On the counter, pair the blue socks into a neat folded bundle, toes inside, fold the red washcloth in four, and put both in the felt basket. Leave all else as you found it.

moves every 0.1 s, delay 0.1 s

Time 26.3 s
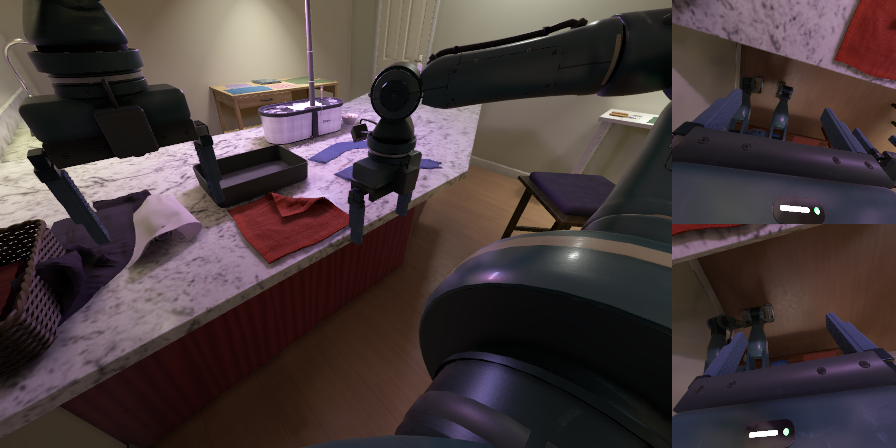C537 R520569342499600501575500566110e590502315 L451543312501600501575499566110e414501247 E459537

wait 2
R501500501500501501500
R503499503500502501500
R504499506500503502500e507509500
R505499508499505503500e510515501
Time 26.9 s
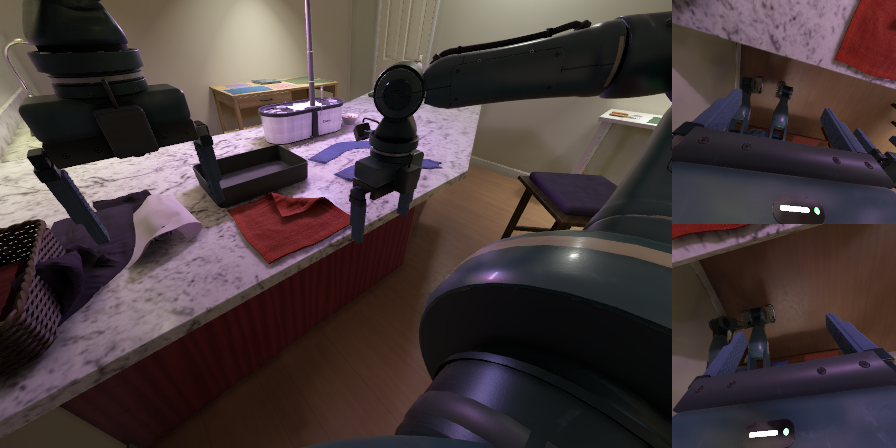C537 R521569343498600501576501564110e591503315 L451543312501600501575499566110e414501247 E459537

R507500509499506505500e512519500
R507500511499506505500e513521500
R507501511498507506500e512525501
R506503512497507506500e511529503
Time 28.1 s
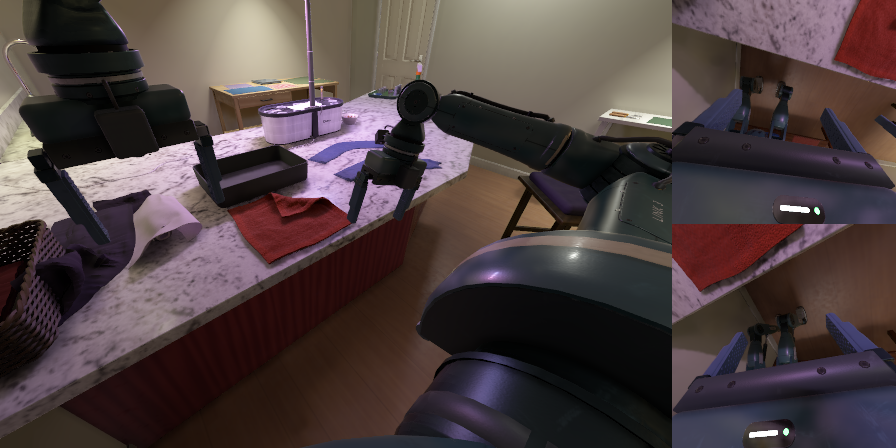C537 R519575356474596487584529545110e597539323 L451543312501600501575499566110e414501247 E459537

R470502505498495500500e471519524
R468498504499495498500e468510524
R468495503500494497500e465507523
R468492503502493496500e465500521
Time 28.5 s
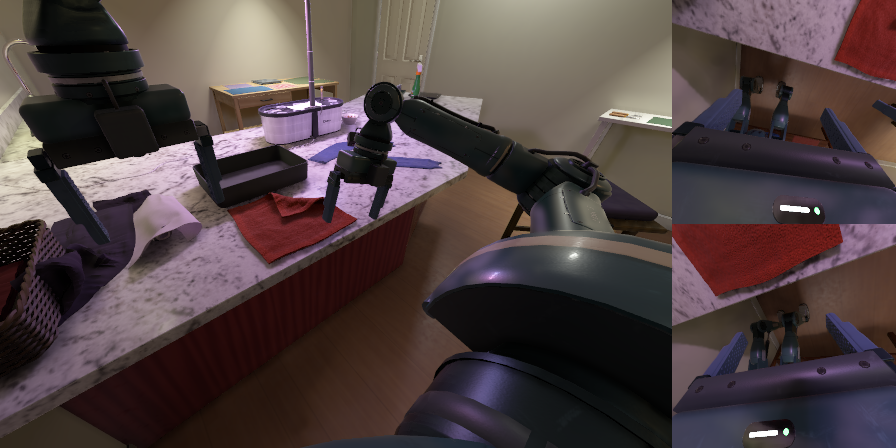C537 R507575358476595482581530550110e584548334 L451543312501600501575499566110e414501247 E459537

R470489502504494495500e464495519
R471486502505494494500e464490517
R474485502505494494500e466487514
R477484501506495494500e470485511
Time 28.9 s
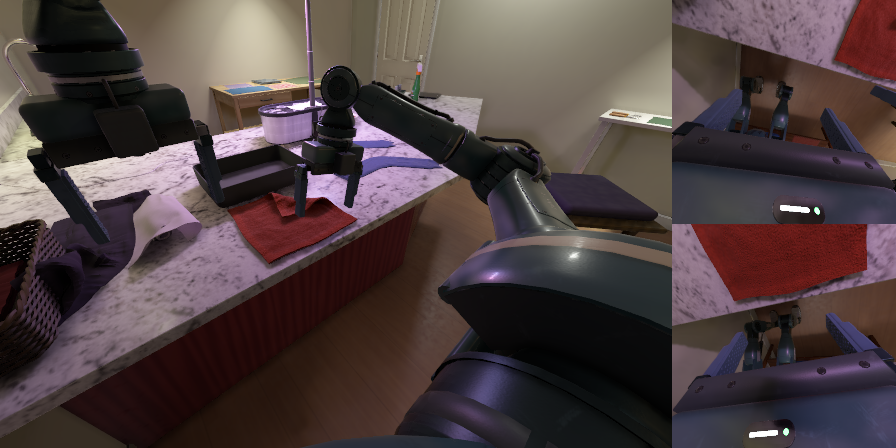C537 R494570358486598485578521559110e569546342 L451543312501600501575499566110e414501247 E459537

R481484501507497494500e473484508 Le500500500
R483484501507497494500e475483506
R486485501507498495500e478482504
R489487501506498496500e484484502
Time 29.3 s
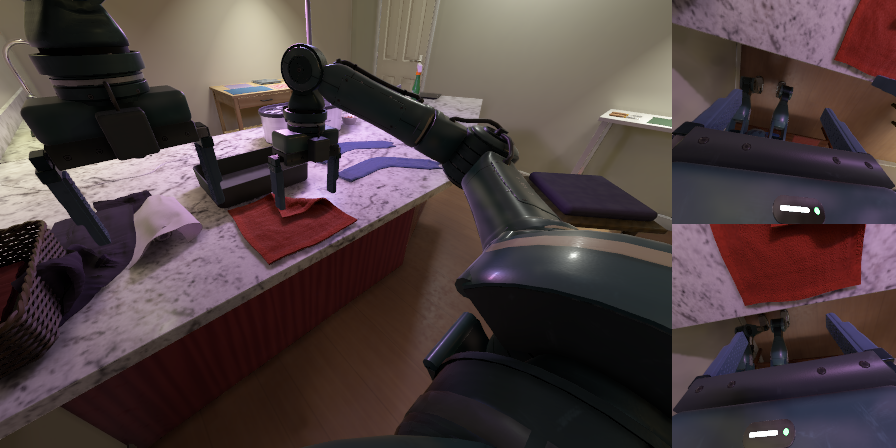C537 R486564359495600494576508565110e557540346 L451544312501600501575499566110e414501247 E459537

R493489501504499497500
R495491500503499498500
R497496500502500498500
R499499500501500499500
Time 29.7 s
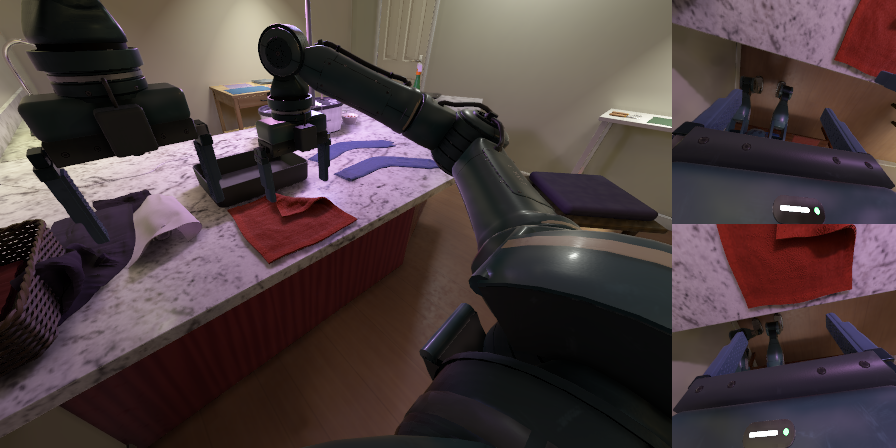C537 R483559359500600500575501566110e551534346 L451543312501600501575499566110e414501247 E459537

R500500500
R500500500
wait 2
B500499500
B501497500
